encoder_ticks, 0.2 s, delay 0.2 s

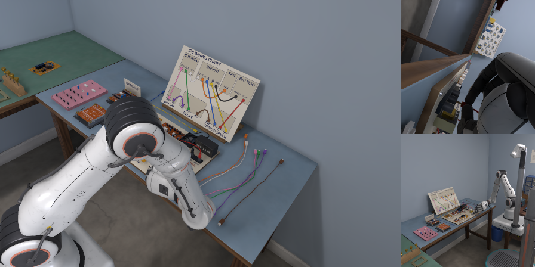R joints 29 37 123 44 98 89, 544 48 880, 77 56 -29, -59 81 -1, 0, tips 25 54 155, 26 77 157, 9 64 89, -14 61 80, -32 60 72. Torso joints 502. Base. Camera 11 -449 1719, 62 42 -66, 63 -77 11
2373,2466,3452,2543,3162,3064,0,25,54,155,26,77,157,9,64,89,-14,61,80,-32,60,72,502,0,0,2048

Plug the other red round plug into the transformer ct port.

2373,2470,3452,2545,3157,3064,0,27,71,145,30,61,146,9,64,89,-14,61,79,-31,60,72,502,0,0,2048
